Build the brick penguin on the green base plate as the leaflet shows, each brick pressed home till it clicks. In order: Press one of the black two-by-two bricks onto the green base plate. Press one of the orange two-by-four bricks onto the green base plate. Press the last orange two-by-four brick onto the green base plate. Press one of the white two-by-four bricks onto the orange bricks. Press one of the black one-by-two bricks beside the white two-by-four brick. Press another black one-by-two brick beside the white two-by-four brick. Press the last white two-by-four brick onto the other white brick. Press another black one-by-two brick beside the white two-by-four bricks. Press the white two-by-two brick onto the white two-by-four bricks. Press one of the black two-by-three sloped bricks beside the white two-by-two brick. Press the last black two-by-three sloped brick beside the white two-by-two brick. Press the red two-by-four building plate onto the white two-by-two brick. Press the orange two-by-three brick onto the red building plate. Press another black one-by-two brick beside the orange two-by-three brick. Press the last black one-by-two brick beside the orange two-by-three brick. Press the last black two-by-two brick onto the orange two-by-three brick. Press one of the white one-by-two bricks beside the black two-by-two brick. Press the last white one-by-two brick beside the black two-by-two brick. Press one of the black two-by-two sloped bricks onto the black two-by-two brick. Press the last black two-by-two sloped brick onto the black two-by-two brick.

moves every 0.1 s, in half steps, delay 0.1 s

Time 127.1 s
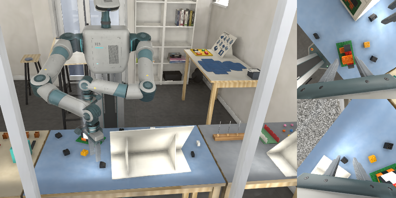C527 R437718499500600500436500577052e365635542 L419705561500600500463500407065e502649566

L629464541501546498487e625466515
L634474539501546498500e632466525
R498494514500496500500 L636476535503546499500e636462535
R492488532500488500500 L635476531503546499500
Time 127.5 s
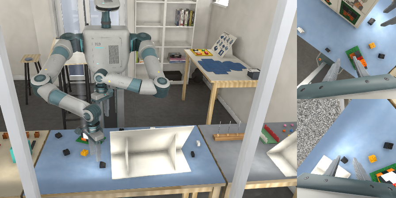C527 R437718499500600500436500577052e365635542 L440698567500600499439499421052e523643568

R489478559500480500500 L638476525503548499500
R486468584500476500500 L639476519501548498500
R486462603500474500500 L638476514501546498500
R488458618500474500500 L637474507501546498500
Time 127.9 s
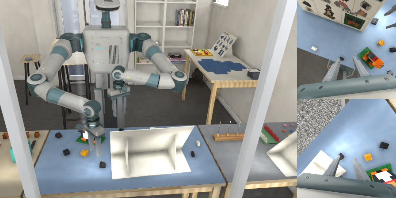C527 R436715507500600500429500570052e359634542 L464694571499600500419500442052e547636577

R495458623502474501500 L636474500501546498500
R500456625502476501500 L635476493501546498500
R507462624502476501500 L636476487501546498500
R515474627502476501500 L634476480501546498500
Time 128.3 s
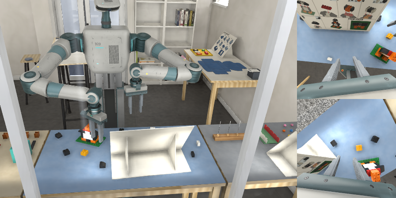C527 R435708528500600499419501558052e351632543 L488690571500600500406500467052e569628594

R524484627502474501500 L635476473501546498500
R533490627502474501500 L633476468500546500500
R541494624502474501500 L629476462500546500500
R547498620502476501500 L628474455498546499500e538462566
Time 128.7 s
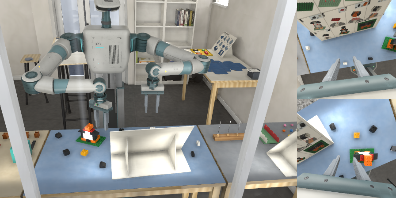C527 R439704550500600499411501545052e354632542 L512686567500600501400500495052e584621611

R550514613502476501500 L624474449499546497500
R554536604503476499500 L622474443499546497500
R556558595503474499500 L618476439499546497500
R557570587503474499500 L616476434498546499500
